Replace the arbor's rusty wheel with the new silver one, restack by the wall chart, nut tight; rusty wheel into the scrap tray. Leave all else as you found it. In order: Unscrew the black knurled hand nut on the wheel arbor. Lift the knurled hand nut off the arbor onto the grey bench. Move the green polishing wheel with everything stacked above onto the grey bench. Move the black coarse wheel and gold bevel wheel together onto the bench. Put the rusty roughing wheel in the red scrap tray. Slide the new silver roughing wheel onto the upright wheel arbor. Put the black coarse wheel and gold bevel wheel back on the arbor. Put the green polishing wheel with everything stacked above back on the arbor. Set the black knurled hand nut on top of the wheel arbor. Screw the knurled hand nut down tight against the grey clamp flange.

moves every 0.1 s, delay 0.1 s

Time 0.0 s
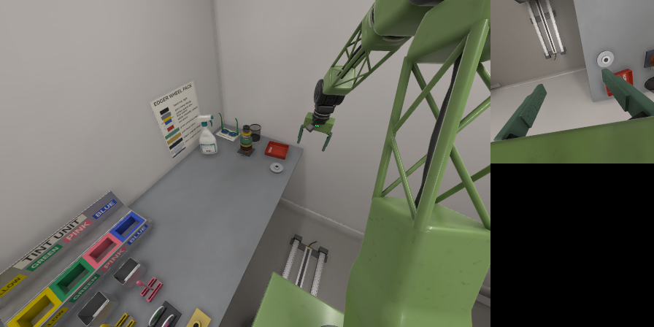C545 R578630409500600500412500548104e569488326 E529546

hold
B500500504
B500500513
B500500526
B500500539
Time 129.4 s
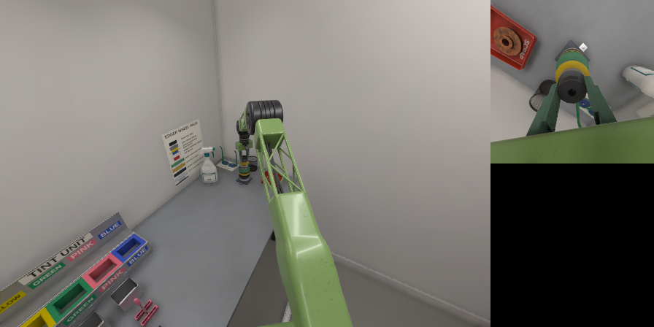C533 R499666515500600500406500465042e519553413 E493533

R500500499500540500500
R500500499500540500500
R499500499500540500500
R499500499500539500500
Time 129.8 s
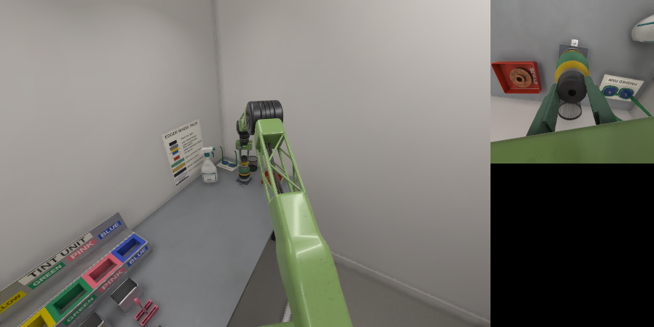C533 R499666515500600500403500525042e519553413 E493533

R499500499500539500500
R500500499500540500500
R500500499500540500500
R499500499500540500500
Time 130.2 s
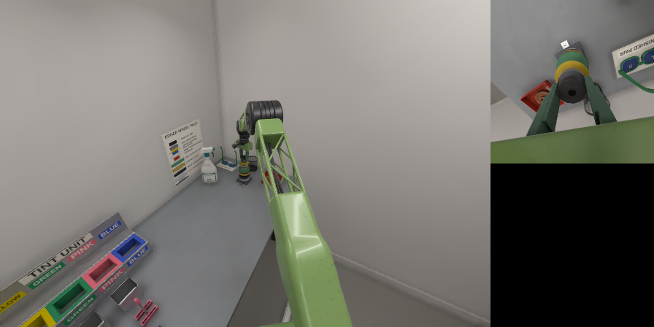C533 R499666515500600500435500576042e519553413 E493533

R499500499500540500500
R499500499500539500500
R499500499500539500500
R499500499500540500500
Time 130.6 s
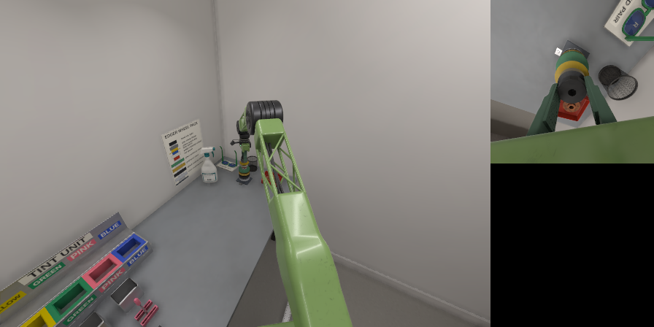C533 R499666515500600500490500599042e519553413 E493533

R499500499500540500500
R499500499500540500500
R499500499500540500500
R499500499500539500500
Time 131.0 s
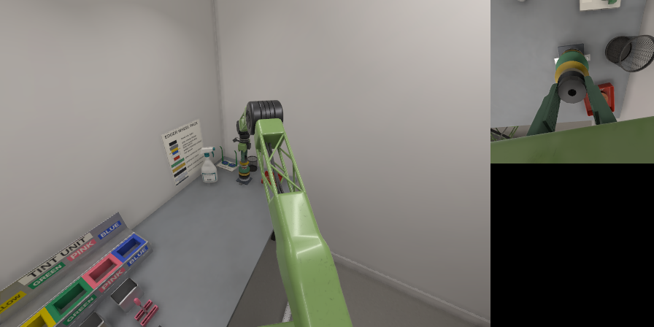C533 R499666515500600500549500587042e519553413 E493533

R499500500500539500500
R499500500500540500500
R499500500500534500500
R499500500500519500500
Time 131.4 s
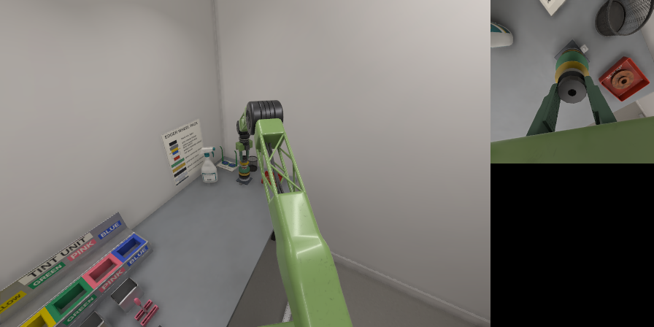C533 R499666515500600500586500550042e519553413 E493533

hold
hold
R499499500500489500510
R499499500500477500500
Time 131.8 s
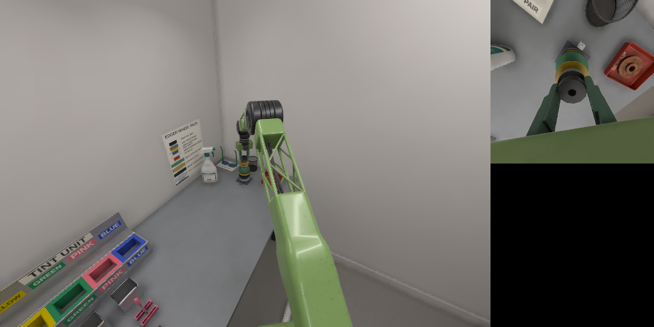C533 R499666515500600500594500535042e519553413 E493533

R500500500500467500500
R500501500500462500500
R500500500500460500500
R500500499500459500500
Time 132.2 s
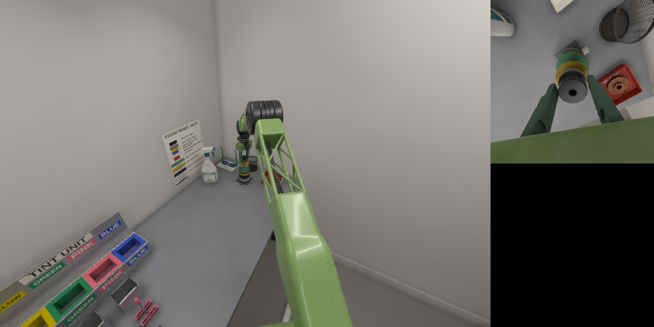C533 R499666515500600500563500578052e519553413 E493533

R500500500500460500500
R500500500500460500500
R500500500500459500500
R500500500500460500500
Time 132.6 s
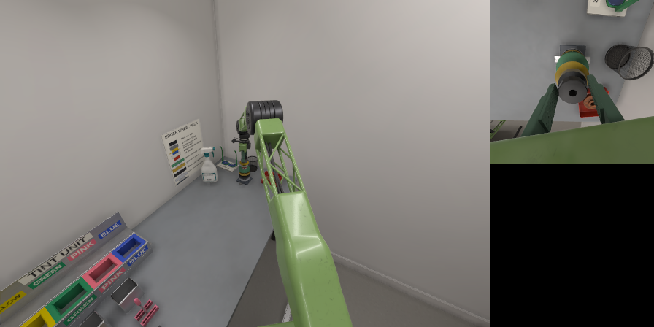C533 R499666515500600500506500600052e519553413 E493533

R500500500500460500500
R500500500500460500500
R500500500500460500500
R500500500500459500500
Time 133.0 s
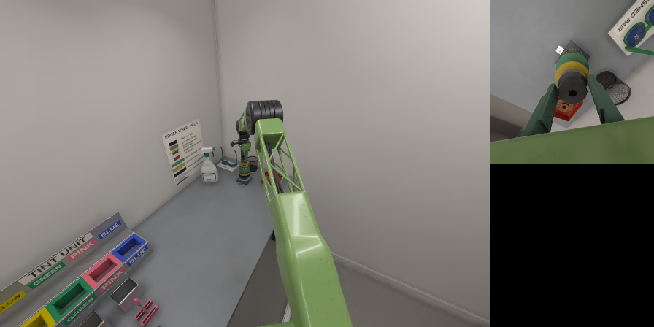C533 R499666515500600500447500585052e519553413 E493533

R500500500500459500500
R500500500500460500500
R500500500500460500500
R500500500500460500500
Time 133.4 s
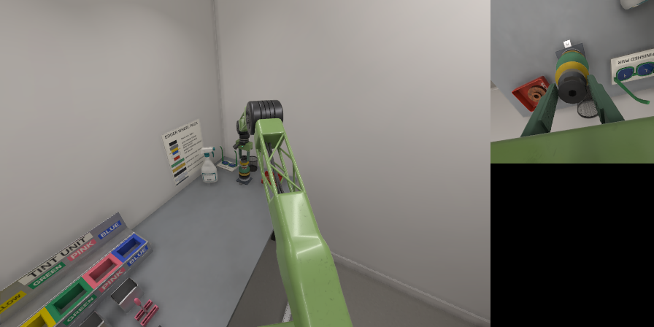C533 R499666515500600500407500538052e519553413 E493533

R500500500500460500500
R500500500500459500500
R500500500500459500500
R500500500500460500500
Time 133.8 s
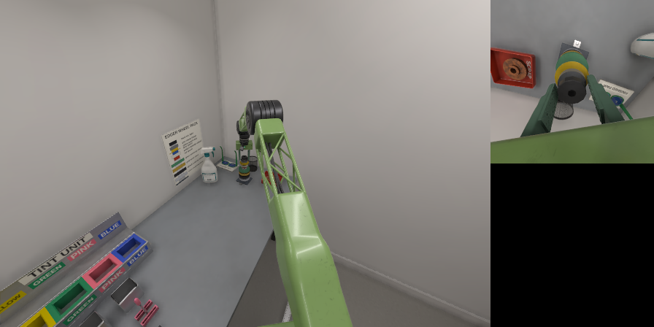C533 R499666515500600500403500477052e519553413 E493533

R500500500500460500500
R500500500500460500500
R500500500500460500500
R500500500500460500500
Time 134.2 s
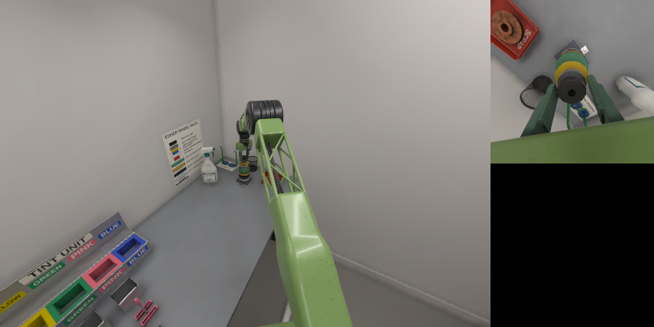C533 R499666515500600500428500430052e519553413 E493533

R500500500500459500500
R500500500500459500500
R500500500500460500500
R500500500500460500500
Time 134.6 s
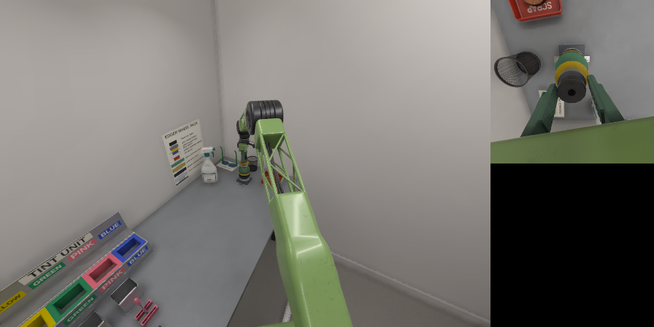C533 R499666515500600500483500401052e519553413 E493533

R500500500500460500500
R500500500500460500500
R500500500501460500500
R500500500501459500500
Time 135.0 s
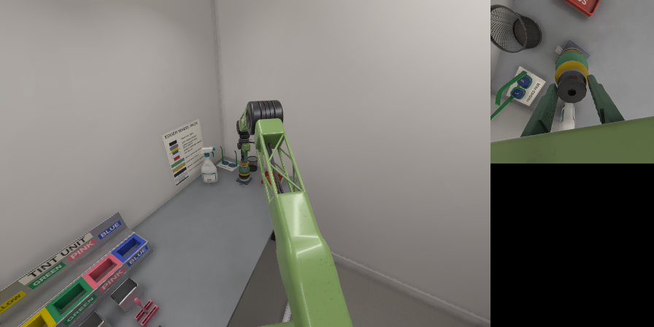C533 R499666515500600500550500413052e519553413 E493533

R500500500500459500500
R500500500500460500500
R500500500500460500500
R500500500500460500500
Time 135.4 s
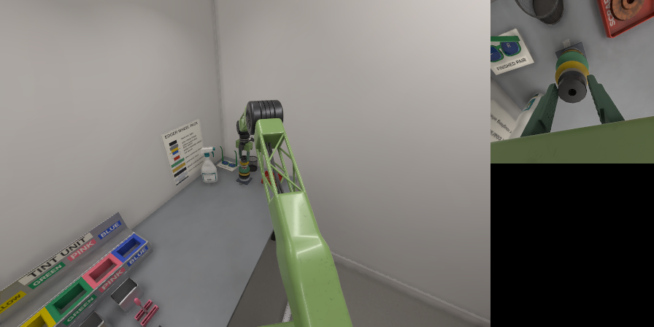C533 R499666515500600500591500458052e519553413 E493533

R500501500500467500500
R500500500500478500460
R500499500500492500460
R500500500500505500460
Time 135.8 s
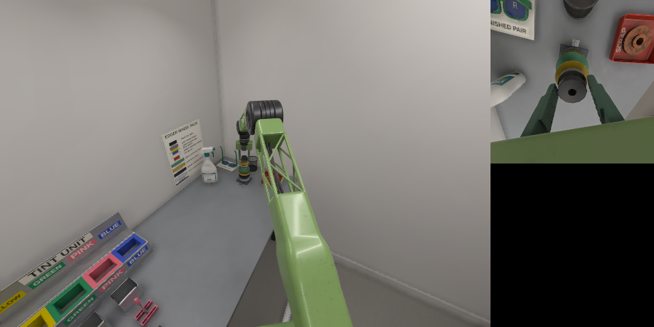C533 R499666515500600500600500499048e519553413 E493533

R500500500500519500460
R500500500500531500490
R500500500500538500490
R500500500500540500490
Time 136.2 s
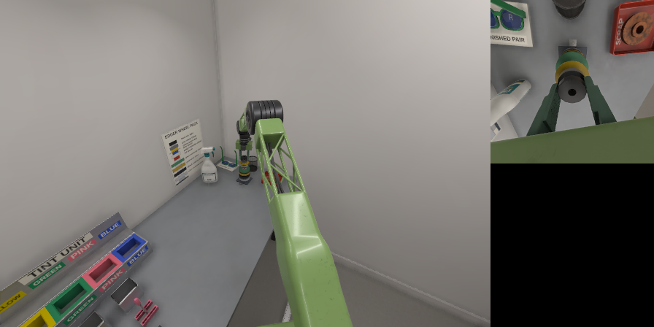C533 R499666515500600500594500466041e519553413 E493533

R500500500500540500500
R500500500500540500500
R500500500500540500500
R500500500500539500500
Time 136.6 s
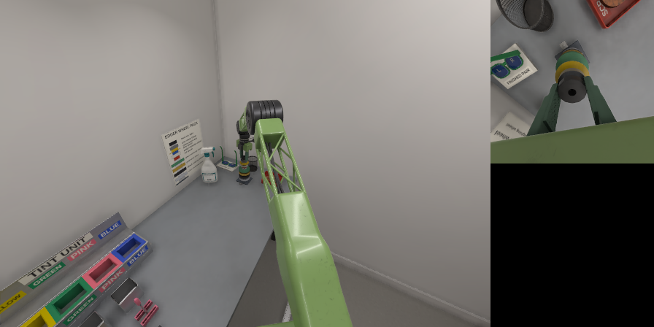C533 R499666515500600500557500418041e519553413 E493533

R500500499500539500500
R500500499500540500500
R500500499500540500500
R500500499500540500500
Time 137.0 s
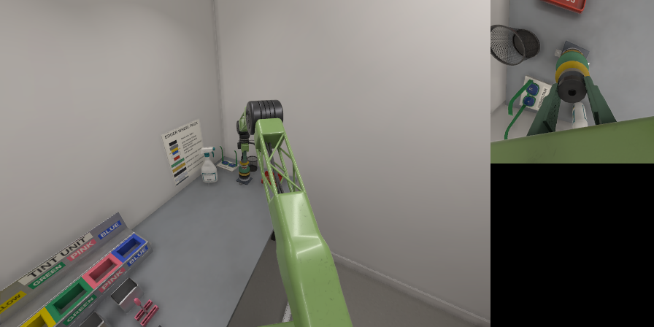C533 R499666515500600501508501400041e519553412 E493533

R500500499500540500500
R500500499500539500500
R500500499500539500500
R500500499500540500500
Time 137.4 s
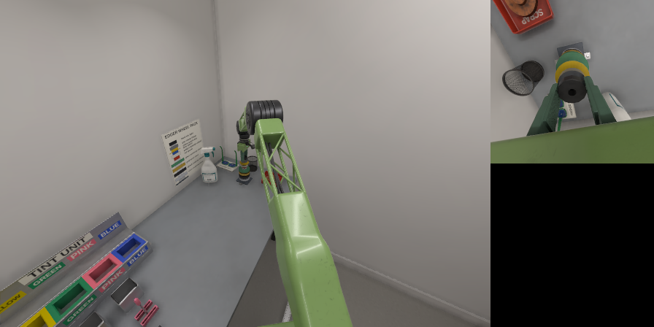C533 R499666515500600500443500418041e519553413 E493533

R500500499500540500500
R500500499500540500500
R500500499500540500500
R500500499500539500500
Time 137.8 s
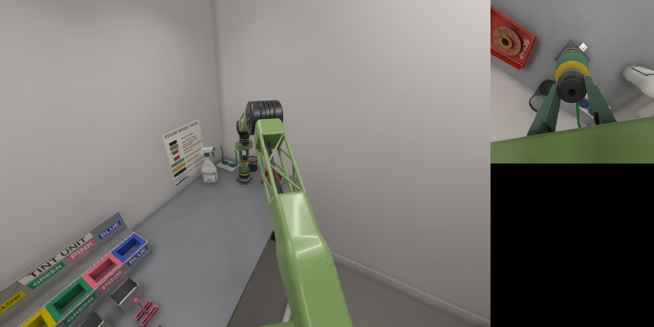C533 R499666515500600500406500465041e519553413 E493533

R500500499500539500500
R500500499500540500500
R499500499500540500500
R499500499500540500500
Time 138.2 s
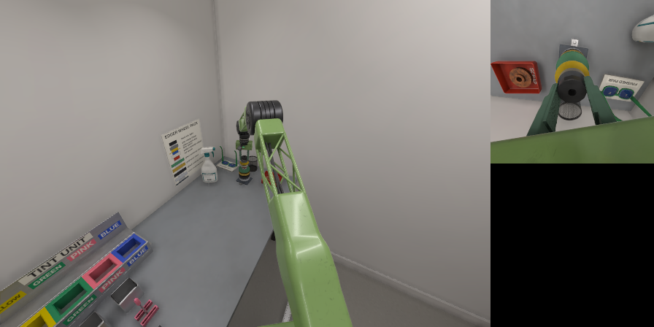C533 R499666515500600500403500525041e519553413 E493533

R499500499500540501500
R499500499500539500500
R499500499500539500500
R499500499500540500500
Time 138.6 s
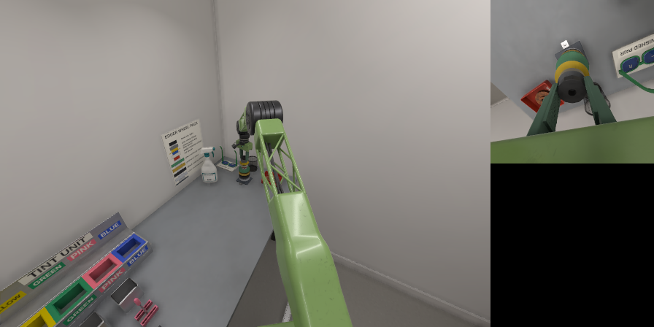C533 R499666515500600500435500576041e519553413 E493533

R499500499500540500500
R499500499501540500500
R499500499500540500500
R499500499500539500500
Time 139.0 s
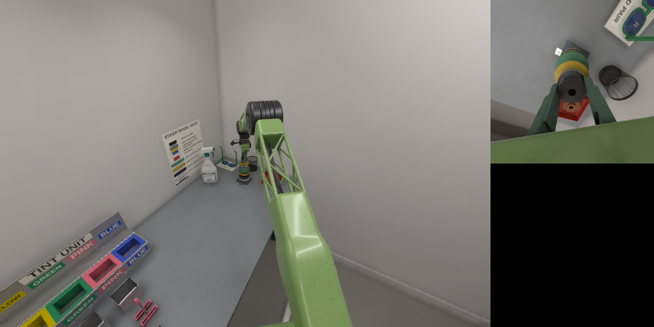C533 R499666515500600500490500600041e519553413 E493533

R499500499501539500500
R499500499500540500500
R499500499500540500500
R499500500501540500500
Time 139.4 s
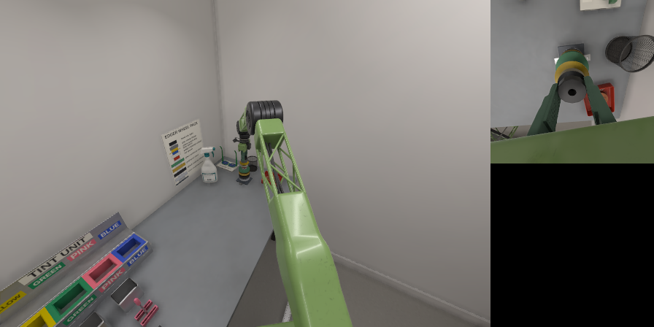C533 R499666515500600500542500591041e519553413 E493533

R499500500500539500500
R499500500500539500500
R499500500501534500500
R499500500500519500500
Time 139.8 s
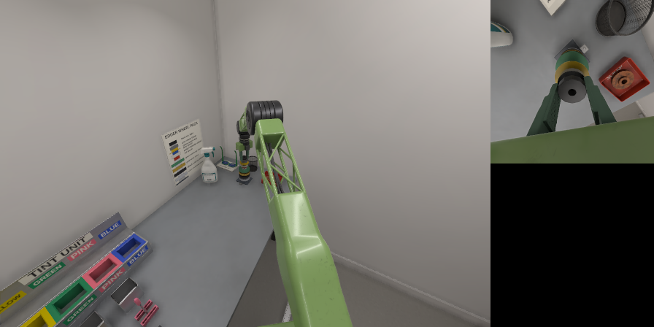C533 R499666515500600500589500545041e519553413 E493533

R499500500500506500500
hold
hold
R499500500500489500511
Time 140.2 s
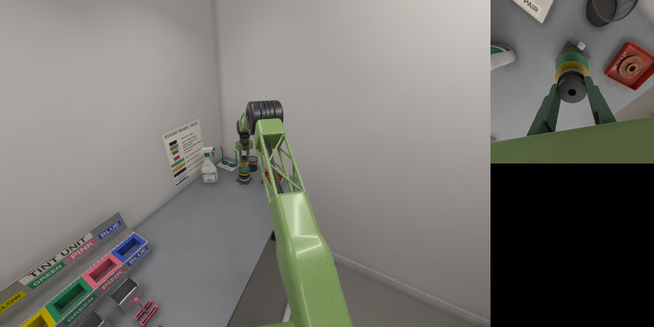C533 R499666515500600500594500535041e519553413 E493533

R499500500500476500500
R499500500500467500500
R500500500500462500500
R501500500500460500500
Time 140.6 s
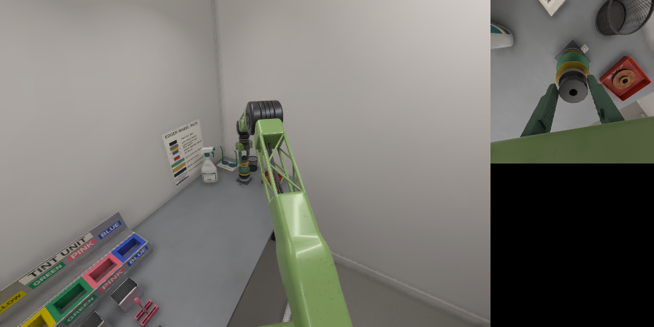C533 R499666515500600500579500562052e519553413 E493533

R500500500500460500500
R500500500500460500500
R500500500500459500500
R500500500500459500500
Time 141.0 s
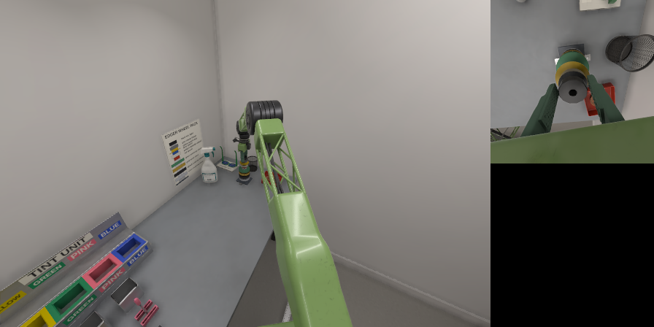C533 R499666515500600500521500598052e519553413 E493533

R500500500500460500500
R500500500500460500500
R500500500500460500500
R500500500500460500500
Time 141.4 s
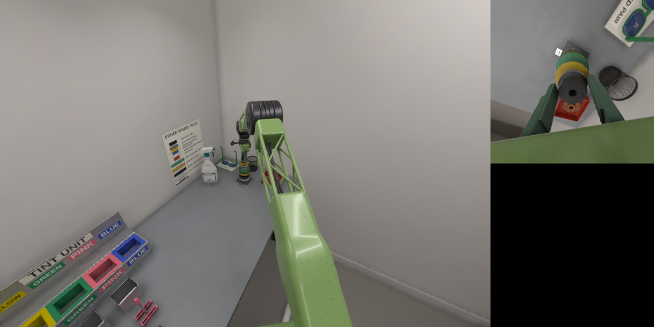C533 R499666515500600500467500595052e519553413 E493533

R500500500500460500500
R500500500500459500500
R500500500500459500500
R500500500500460500500
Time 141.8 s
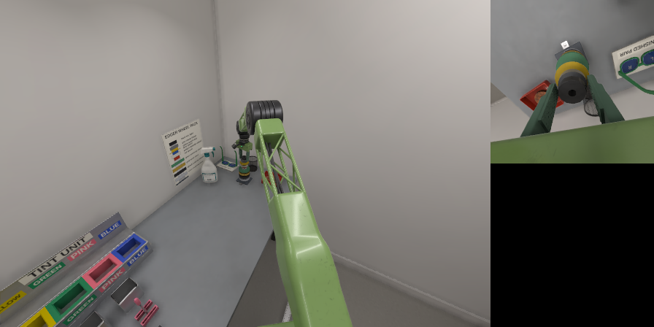C533 R499666515500600500414500551052e519553413 E493533

R500500500500460500500
R500500500500460500500
R500500500500460500500
R500500500500460500500
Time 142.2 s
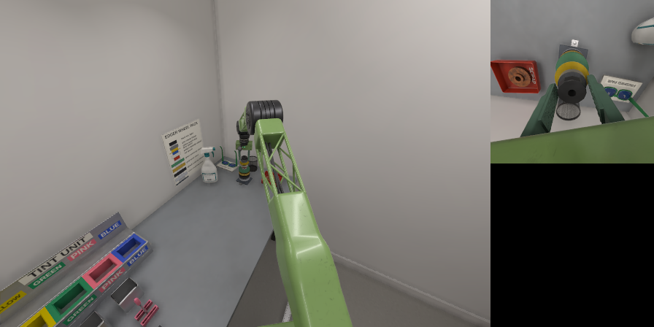C533 R499666515500600500400500492052e519553413 E493533

R500500500500459500500
R500500500500459500500
R500500500500460500500
R500500500500460500500
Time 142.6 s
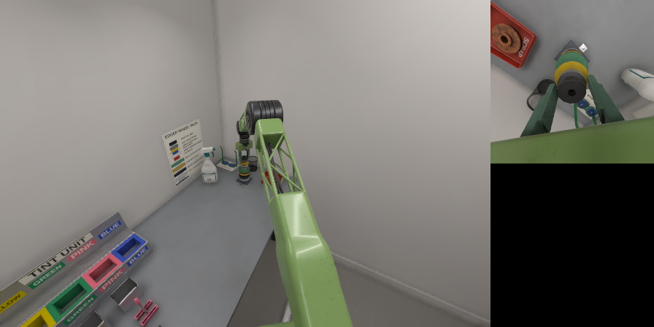C533 R499666515500600500424500436052e519553413 E493533

R500500500500460500500
R500500500500460500500
R500500500500460500500
R500500500500459499500
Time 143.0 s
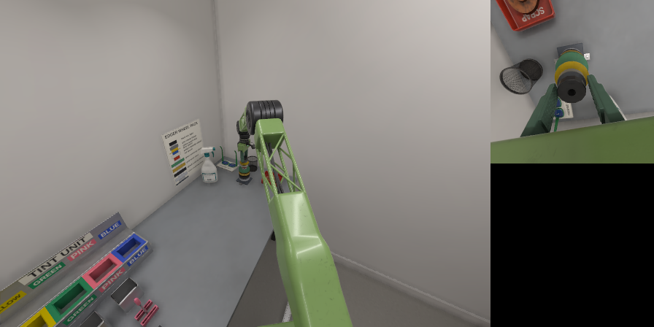C533 R499666515500600500475500403052e519553413 E493533

R500500500500459499500
R500500500500460500500
R500501500500460500500
R500500500500460500500
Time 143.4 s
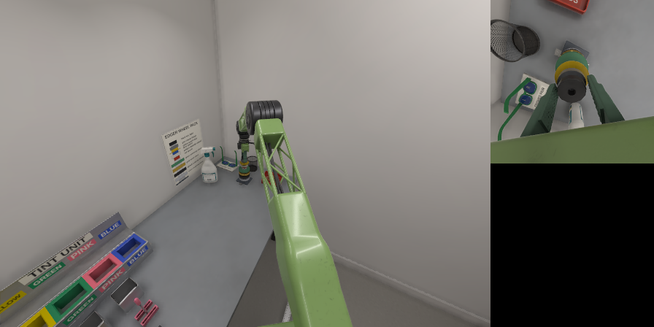C533 R499666515500600500536500407052e519553413 E493533

R500500500500460500500
R500500500500460500500
R500500500500459500500
R500500500500459500500
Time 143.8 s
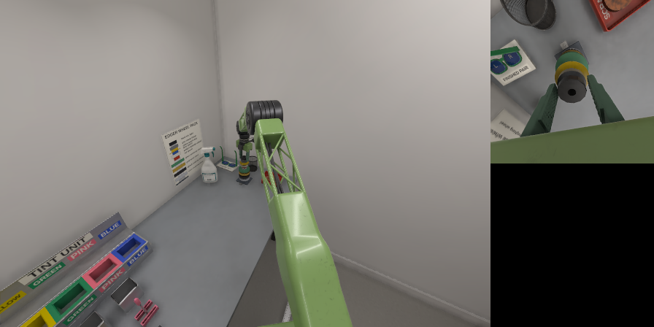C533 R499666515500600500583500445052e519553413 E493533

R500500500500460500500
R500500500500467500500
R500500500500478500460
R500500500500492500460
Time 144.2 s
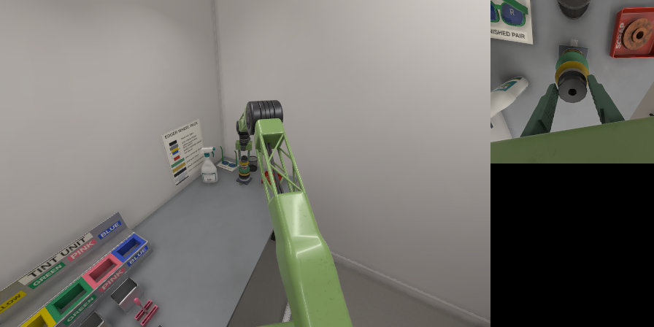C533 R499666515500600500600500495052e519553413 E493533

R500500500500505500460
R500500500500519500460
R500500500500532500490
R500500500500538500490
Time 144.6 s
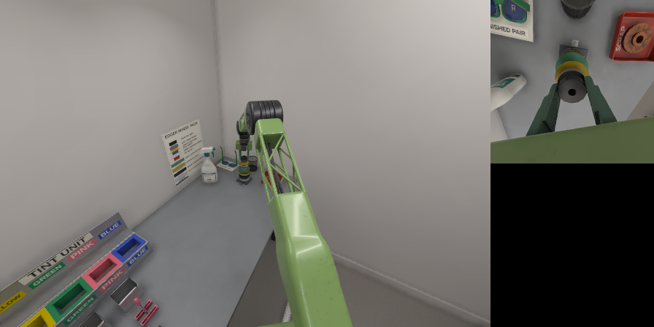C533 R499666515500600500598500480042e519553413 E493533

R500500500500539500490
R500500500500540500500
R500500500500540500500
R500500500500540500500
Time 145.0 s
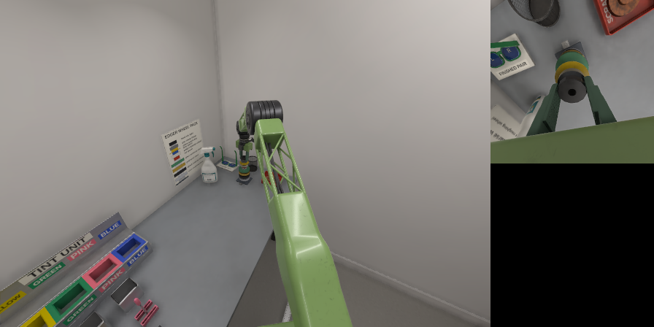C533 R499666515500600500574500433041e519553413 E493533

R500500500500540500500
R500500499500539500500
R500500499500539500500
R500500499500540500500
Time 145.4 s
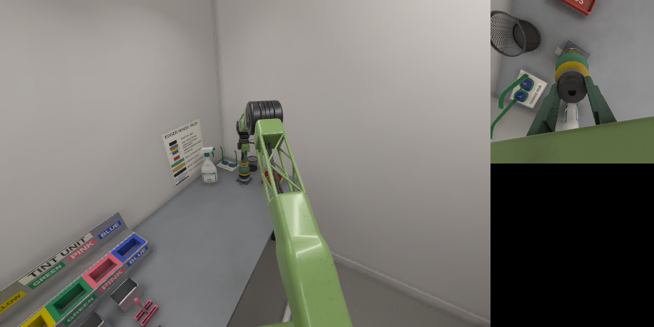C533 R499667515500600500516500401041e519553413 E493533

R500500499500540500500
R500500499500540500500
R500500499500540500500
R500500499500539500500
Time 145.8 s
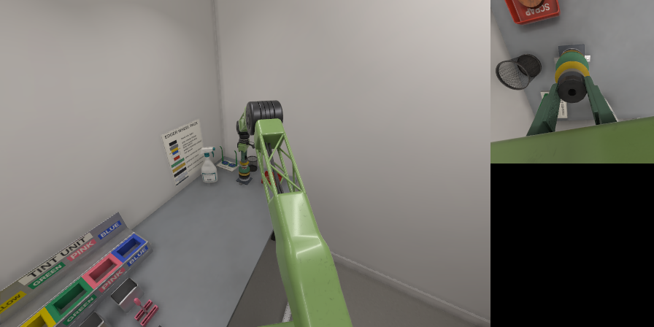C533 R499667515500600500456500410041e519553413 E493533

R500500499500539500500
R500500499500540500500
R500500499500540500500
R500500499500540500500
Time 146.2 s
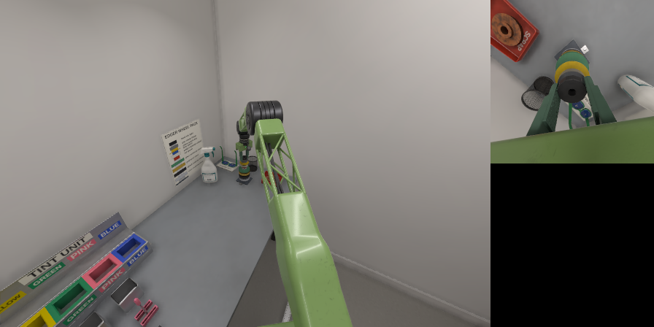C533 R499667515500600500413500451041e519553413 E493533

R500500499500540500500
R500500499500540500500
R500500499500539500500
R500500499500539500500
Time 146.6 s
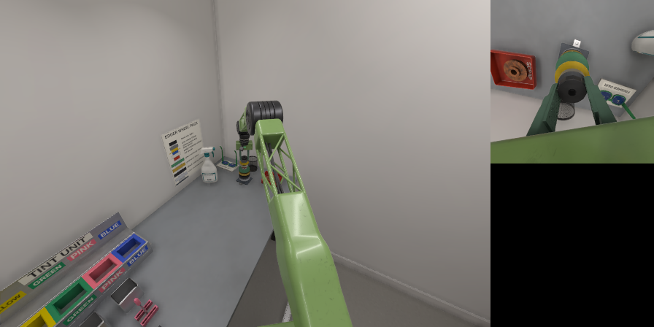C533 R499667515500600500401500510041e519553413 E493533

R499500499500540500500
R499500499500540500500
R499500499500540500500
R500500499500540500500
